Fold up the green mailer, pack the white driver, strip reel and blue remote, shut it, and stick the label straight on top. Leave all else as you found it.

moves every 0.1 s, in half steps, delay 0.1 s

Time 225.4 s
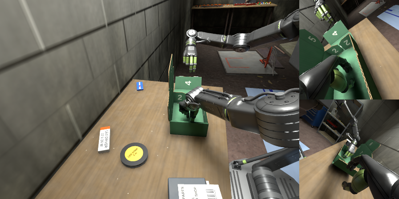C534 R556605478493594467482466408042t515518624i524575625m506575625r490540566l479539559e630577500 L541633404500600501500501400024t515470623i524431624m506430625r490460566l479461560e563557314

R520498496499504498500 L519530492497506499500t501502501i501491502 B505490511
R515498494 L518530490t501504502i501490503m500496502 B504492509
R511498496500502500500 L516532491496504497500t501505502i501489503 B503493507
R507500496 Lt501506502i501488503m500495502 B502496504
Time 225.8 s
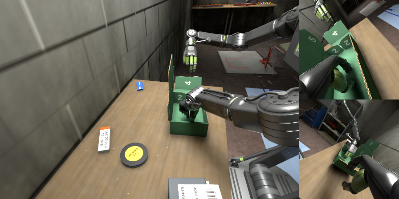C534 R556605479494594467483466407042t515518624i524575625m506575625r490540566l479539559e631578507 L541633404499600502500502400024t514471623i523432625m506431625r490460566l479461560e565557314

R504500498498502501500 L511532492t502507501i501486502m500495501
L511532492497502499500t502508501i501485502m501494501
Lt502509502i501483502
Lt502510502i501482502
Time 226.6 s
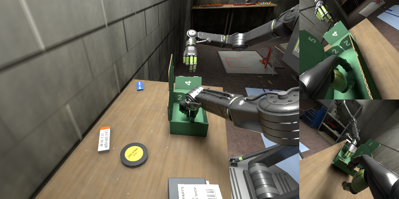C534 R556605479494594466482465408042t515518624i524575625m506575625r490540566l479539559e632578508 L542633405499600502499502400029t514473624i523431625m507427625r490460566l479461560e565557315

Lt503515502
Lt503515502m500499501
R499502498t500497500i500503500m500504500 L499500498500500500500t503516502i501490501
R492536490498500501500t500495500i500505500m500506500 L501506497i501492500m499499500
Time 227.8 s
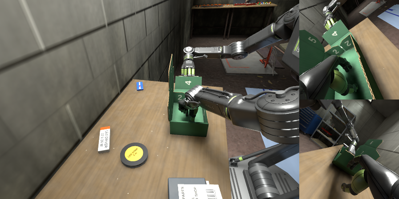C534 R553620469490584446485445417052t515514624i524580625m506581626r490540566l479539559e628588498 L541632406499600502500502400047t517488625i524423626m507428625r490460566l479461560e565558316

R493470454491500500500 Lt496485499i499509499
R492474452496500500500 L505530493t496485498i500505499
R491478450 Lt496484498
R489482447 Lt496483498i500503499
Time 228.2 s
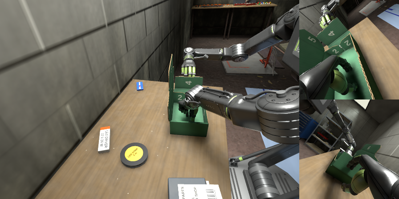C534 R551614459489579440486439422052t515514624i524580625m506580625r490540566l479539559e628591496 L541633406499600501500501400041t517485625i523430625m507428625r490460566l479461560e565557316

R489488447e495504491 Lt495482498i500498500m500501500
R488498445497500499500i500501500 Lt495481498i500496501
R488504445494500501500 Lt495481497i500496501m500502500
R490514448492500502500 Lt495480497
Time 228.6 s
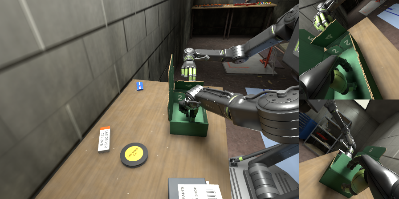C534 R549611449489579439486438423051t515514624i524579625m506581625r490540566l479539559e627592493 L541633405499600500500500400038t517483625i523432624m507427625r490460566l479461560e564557316

R490522453 Lt495480496i500497500
R492528464520500496500i500501500
R493528474550500491500 Lt494479496i501497501
R495526482560500490500
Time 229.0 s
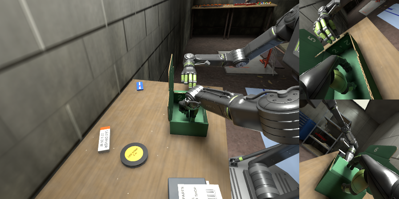C534 R547616437490580441486440421052t515513624i524580625m506580625r490540566l479539559e625595488 L541633405499600500500500400037t516481625i523430625m506429625r490460566l479461560e564557316

R497524486560500490500 Lt494479495
R495522487554500491500 Li501496501
R496520489546500493500 Lt500493498
R498514492529500495500 Lt503511503i501491502m500496501
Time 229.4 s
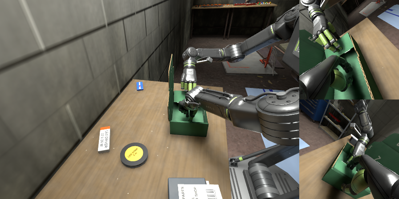C534 R547621435497598481483481403053t515513624i524581625m506581625r490540566l479539559e618588491 L541633406499600502500502400014t510462621i524434624m506432624r490460566l479461560e565558316

R500506496517500498500 Lt504516504i500489503m500495502
Lt504516503i500488503
R500500500m500499500 Lt505518504i500487503m500495502
Lt504519504i500487503m500495502
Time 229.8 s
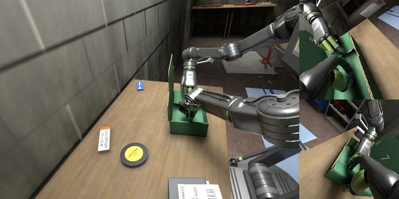C534 R547623435499600497483497402053t515513624i524581625m506581625r490540566l479539559e615586490 L541633406499600504500504400019t512466622i524433624m506430625r490460566l479461560e565559315

Lt504518503i500487502
Lt504518503
Lt504518502
Lt504517502i501492501
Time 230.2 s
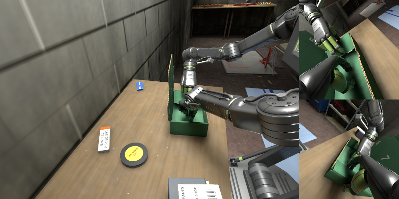C534 R547623435499600496483496402053t515513624i524581625m506581625r490540566l479539559e615586490 L541633406499600504499504400032t515474623i523427626m506427626r490460566l479461560e565558316

Lt503516502
Rt500503500i500498500 Li501497500m499500500
R502502495507500505500t500505500i500495500 L508530489i500499500
R502504487518502513500t501500500 Lt503509501i500502500m500502499
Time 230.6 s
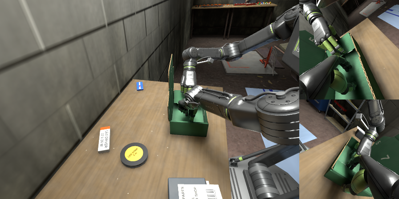C534 R547623435499600496483496402053t515513624i524581625m506581625r490540566l479539559e615586490 L540632406499600503500503400042t515481624i524422627m506426626r490460566l479461560e565558316

R502506487521502518500t500503500i500499500m500499500 Lt503507501i499503500
R503506494518502520500t502522496i499491499m500490498r500501498l500500499 Lt502504501i499504499
R504508500516502521500t504541488i498484497m499482495r500500497l501500497 Lt502502501i499505499m500501500
R504510500513502520500t505548482i498478495m499479493 Lt502501501i499506499
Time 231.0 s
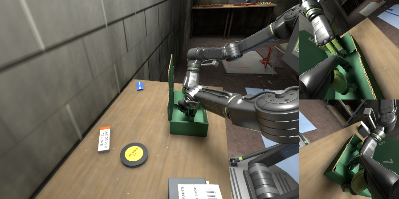C534 R547625434487599510481508402048t515515624i524577625m506578625r490540566l478539559e616587491 L540632407499600502500502400045t516485625i524422626m506428625r490460566l479461560e565558316

R506510494513502520500t505542483r500500497 Lt502499501i500505500
R505510488513502520500t505538483i499483495m500487496r500500497l501501498 Lt502494500
R505512488512502518500i498483495m500486496l501501498 Lt502490500
R504514491511502517500t506535483i498482494m500485495r500500497l500500498 Lt502487500
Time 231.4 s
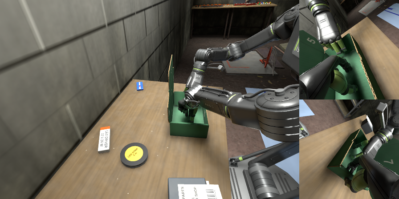C534 R547626436472594522477516404016t514533621i523564623m505563621r490540562l479539556e621588493 L540632406498600500500500400046t515490626i523430625m506429625r490460566l479461560e564557317

R503514494508500510500t506536482i498485494l500500498 Lt502485499
R503514496502500504500i499486495r500501497l500500498 Lt502484499
R502512499i499487495l500501498 Lt502482498i500501500
R502512499r500501498l500501498 Lt502480498
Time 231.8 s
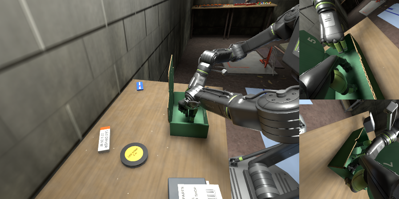C534 R547626436464589527474519405012t513533622i522560623m506560622r490540559l479540553e623589494 L540632406498600501500501400045t515488625i524428626m506429626r490460566l479461560e565557316

R502512499r500501498 Lt502479497
R503510501 Lt502478497
R502510504 Lt502476496i500503499
R502510504t507532483m499487493r499502499l500501499 Lt502478496i500504499
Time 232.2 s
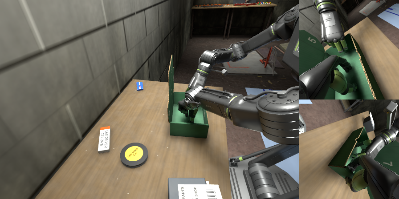C534 R547626437463589527474518405010t513536621i523560623m506560622r490541557l478541551e624589495 L540632405498600501500501400041t515484625i524427626m506429626r490460566l479461560e565557316

R502510504 Lt502481496
Rt508535483i497481493m499481492
R502510504 Lt500495499i501503500
Lt498511503
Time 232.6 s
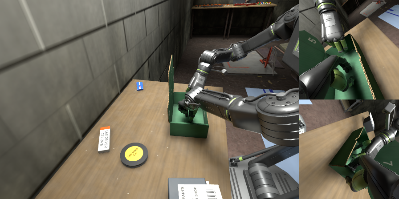C534 R547627437464589527474518405008t513537621i523560623m506561622r490543556l478542551e624589495 L540633406499600503500503400018t517463621i523430624m506431624r490460566l479461560e565558316

Ri497480492m499481490 Lt498515503i501501501m501496501
Lt498516503m501495501
Lt498518504i501500502
Lt498519503i501499501m500496501
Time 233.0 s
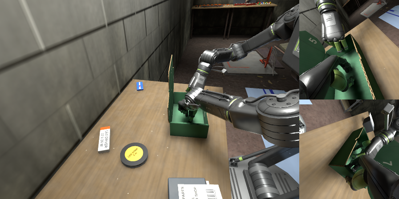C534 R548626437463589526474518405007t513538622i525559624m501559623r490543556l478542550e624589495 L540633407499600505500505400020t517466622i523431624m507430625r490460566l479461560e565559316

Lt498520503i501498501
Lt498521503i501497501m500501500
R501512502493496499500 Lt498521503i501497501
R500512500479490500500i495481491m505481489 Lt498521502i501496501m500502500
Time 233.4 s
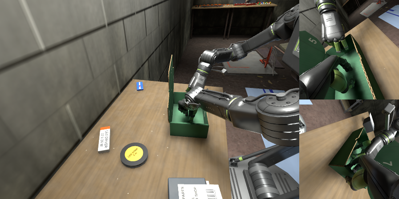C534 R548626437463589526475518405006t513538622i525559624m500559623r490543556l478542550e624589495 L540633407499600504500504400028t516472623i524431625m507426625r490460566l479461560e565558316

R500512500470486503500 Lt498520502
R501512502467486502500 Lt499519502i500496501
R501512502467486502500
R501514502465484503500 Li500496501
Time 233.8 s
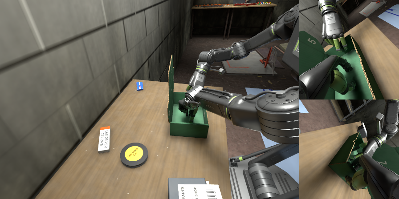C534 R547627437459591505483498401005t513538622i523558624m502558623r490543556l478542550e630588499 L541632407499600502500502400035t514480624i524430626m507428625r490460566l479461560e565558316

R499514503465484503500
R499514503466486505500t508531483m502481488 Lt500510501i500497500
R498514501466486505500t507529485i497480490 Lt500508501
R498514501465484503500 Lt500505501
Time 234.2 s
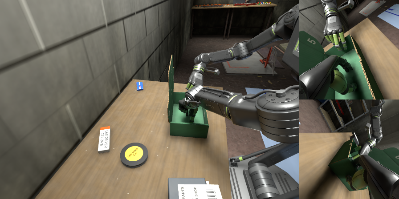C534 R548627438456587478495474404003t514541620i523559625m503559624r490543556l478542550e635590500 L541632407499600501500501400042t514485625i524428626m507428625r490460566l479461560e565557316

R501514497476488502500t506526487i495479489 Lt500503500
R504514495488492500500 Lt500501500
Lt500499500i500500499
Lt500497500i500501499
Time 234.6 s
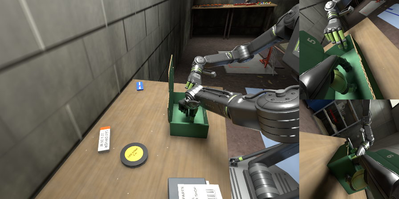C534 R547627438455582464500460408004t516539621i529559623m508559623r490543556l478542550e636593497 L541632406499600501500501400044t515486625i524426626m507428625r490460566l479461560e564557317

Lt500496500i500502499
R504514495504496498500 Lt500495500i500502500
R505514493518502495500 Lt500494500
R505512488524506494500i491479490e489480517 Lt500493500
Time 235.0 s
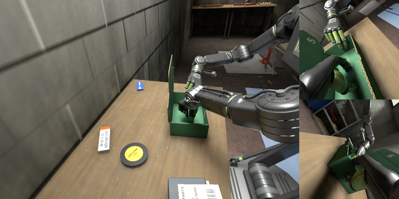C534 R547627438455583467499463407004t516540620i529558623m508559623r490543556l478542550e636592498 L541633406499600500500500400042t515485625i524427625m507428625r490460566l479461560e564557317

R506510485527508495500 Lt500492499
R504510486530510493500 Lt500490499
R500508487530512493500t509529486i500483492 Lt500489499i500501500
R498508488530512493500t510530485i501485493 Lt500488499
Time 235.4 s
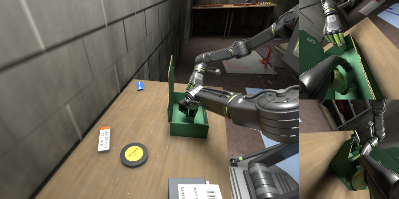C534 R548627438457590490490484402003t513539621i519556623m507557622r490543556l478542550e632587502 L541633406498600500500500400042t515485625i524428625m507428625r490460566l479461560e564557316

R498508488532514492500 Lt500487499
R500510488532514492500t509532483m497485489 Lt500486499i500502501
R500510488533514493500 Lt501484498i499503500
R500508491522510495500 Lt501483498
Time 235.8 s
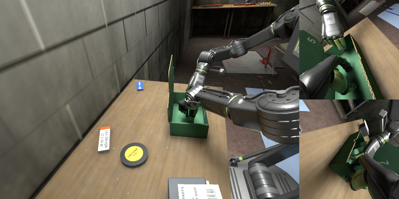C534 R547627437461591516479509403003t514537622i520555622m507555621r490543556l478542550e626586499 L541633406499600501500501400041t515484625i524427625m507428625r490460566l479461560e564557316

R499508494510504497500t510534482i500488495m498485491
Lt501482497
Lt501481497i500505500
R501508497498500496500t509534482i500489495m498486491 Lt501480497
